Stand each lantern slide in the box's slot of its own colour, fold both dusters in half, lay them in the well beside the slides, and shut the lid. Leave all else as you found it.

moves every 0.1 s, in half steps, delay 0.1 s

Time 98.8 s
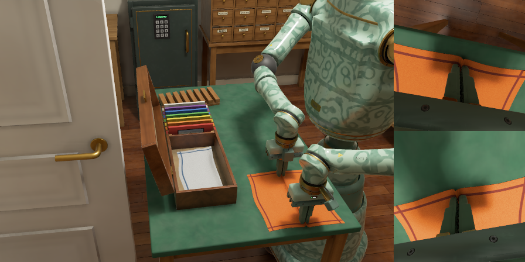C534 R570708502500600500599500515002e559643573 L577708450500600500401500487002e641627426

hold
R497502506 L503500494
R497500506 L503498494
R499498504 L501496496
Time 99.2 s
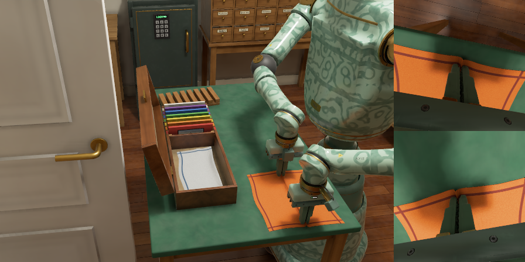C534 R570708502500600499599500515002e559643573 L577708449500600501401500487002e642626426

R499496504 L501496496
L501496496
hold
hold
R499486504 L501484496
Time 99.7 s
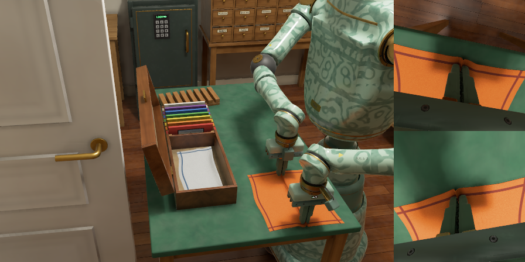C534 R570707502500600499599500515002e558643573 L578707449500600500401500487002e642626426

R499466504 L501464496
R500436503 L501434496
R500412503 L500410497
R499398504 L500398497
